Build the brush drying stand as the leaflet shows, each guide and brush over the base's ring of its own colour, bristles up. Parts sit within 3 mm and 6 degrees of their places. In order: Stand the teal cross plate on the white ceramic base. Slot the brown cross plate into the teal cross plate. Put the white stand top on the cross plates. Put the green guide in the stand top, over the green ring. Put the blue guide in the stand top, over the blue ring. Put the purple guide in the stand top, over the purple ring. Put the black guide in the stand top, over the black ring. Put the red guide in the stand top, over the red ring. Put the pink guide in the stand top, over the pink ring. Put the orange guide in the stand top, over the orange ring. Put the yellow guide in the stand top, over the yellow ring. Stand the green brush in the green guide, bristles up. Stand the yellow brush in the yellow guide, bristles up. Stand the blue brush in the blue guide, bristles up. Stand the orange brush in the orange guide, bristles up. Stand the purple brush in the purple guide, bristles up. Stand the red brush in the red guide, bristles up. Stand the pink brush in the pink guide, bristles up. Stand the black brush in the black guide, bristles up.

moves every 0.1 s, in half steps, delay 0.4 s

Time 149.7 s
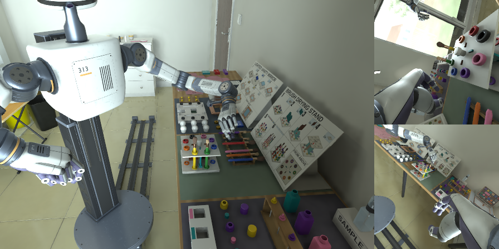C530 R423601357494598516593500536033t516523624i524571625m506571625r490540566l479539559e326569351 L549636455530583453549529582009t515470625i515436625m506456574r490460566l479461560e494610558

L588536491528468540500
L564546493528470538500
L538556495525474537500
L514552496520480527500
L501540496515486518500
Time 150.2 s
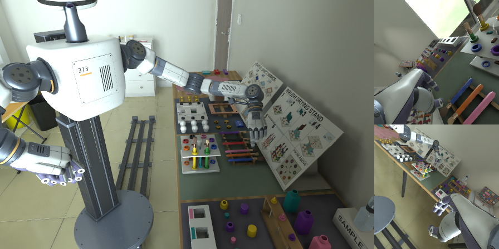C530 R423601357494598516593500536033t516523624i524571625m506571625r490540566l479539559e326569351 L573646455503598482515517597009t515470625i515436625m506456574r490460566l479461560e510606535

L498522500
L498508500502498502500
hold
hold
hold
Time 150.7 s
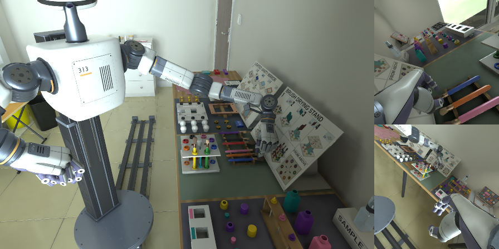C530 R423601357494598516593500536033t516523624i524571625m506571625r490540566l479539559e326569351 L579657454479598498494500600009t515470625i515436625m506456574r490460566l479461560e518600512

L500512498
L498526498
L495530497
L496526499t500494500i500505500
L496514501
L496504501i500505500
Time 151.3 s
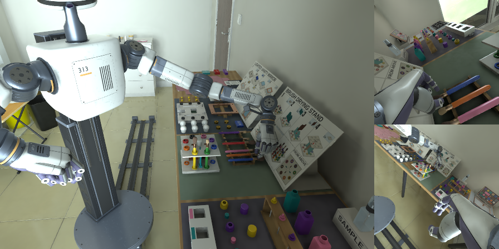C530 R423601357494598516593500536033t516523624i524571625m506571625r490540566l479539559e326569351 L579658454479598499494500600009t515470625i515436625m506456574r490460566l479461560e517600511

Lt500495500i501505500
Lt500498499i500502499
Lt501494498i501506498m500500498r500500499l500500499
Lt501490496i501510496m500500497r500500497l500500497
hold
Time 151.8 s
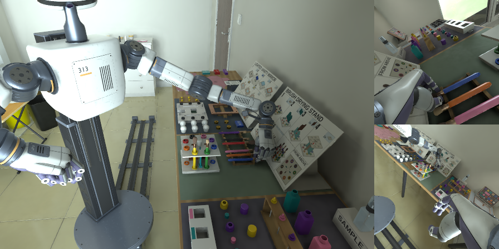C530 R423601357494598516593500536033t516523624i524571625m506571625r490540566l479539559e326569351 L578664454479598499494500600002t515466625i516440626m506456574r490460566l479461560e517602510

L500488500t501490497m500500497r500500497
L500464500m500500497r500500497l501499498
L496444501497502494500i502509497m500500497l501499498
L490430501492510483500m500500497r500500497l501499498
L484426502486516470500m500500497r500500497l500500498e488506583
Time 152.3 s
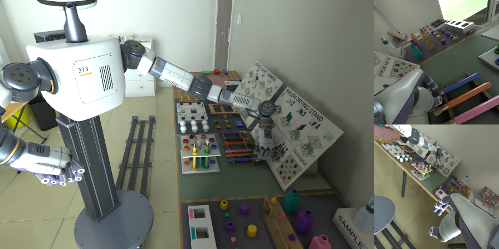C530 R423601357494598516593500536033t516523624i524571625m506571625r490540566l479539559e326569351 L577664454479598499494500600000t515464624i516442625m507456572r490460564l479461557e517602510

L478420501480520460500
L470418502477524455500m500500497r500499497l500500498
L464420501477526455500
L460426502477526455500
L456434500475526455500m500499497r499499499l500499498
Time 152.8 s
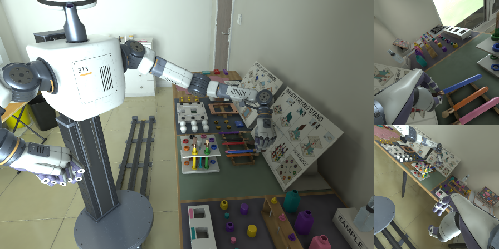C530 R423601357494598517593500536033t516523624i524571625m506571625r490540566l479539559e326569351 L576649454491599495500506600000t515464624i517442625m507456568r490460560l479460554e515603523

L450442501477526455500
L444444502477526455500
L437450501477526455500r500499499
L434456501477526455500
L427462500477526453500
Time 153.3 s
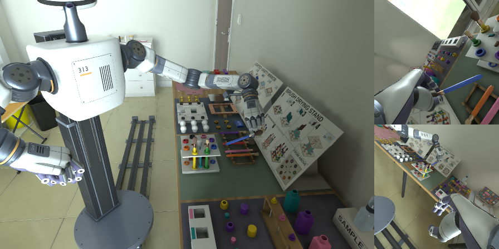C530 R423601357494598517593500536033t516523624i524571625m506571625r490540566l479539559e325569351 L568629453528592473528520594000t515464624i517442625m507456564r490459557l479459552e508603545

L423468501475526455500
L419472499475526455500
L417476500477526455500e435542524
L423482501479524454500
L431488500480522456500
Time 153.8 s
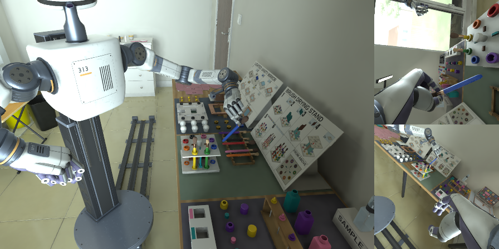C530 R423601357494598517593500536033t516523624i524571625m506571625r490540566l479539559e325569351 L553615453553566447557519580000t515464624i517442625m507455562r490458556l478459551e497604561

L449500499483518468500
L467514499492510483500
L484520498497504494500
L494512499
hold
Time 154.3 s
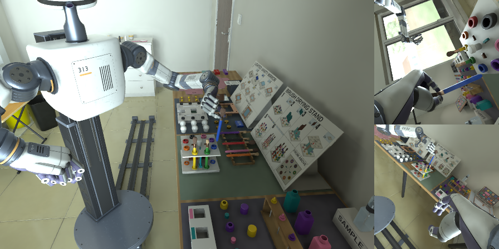C530 R423601357494598516593500536033t516523624i524571625m506571625r490540566l479539559e325569351 L533608452558530424578506562000t515464624i517442625m507455562r490458556l478459551e479615566

Lt502491497r500499500
hold
hold
L502504498497500505500
L504508497495500507500
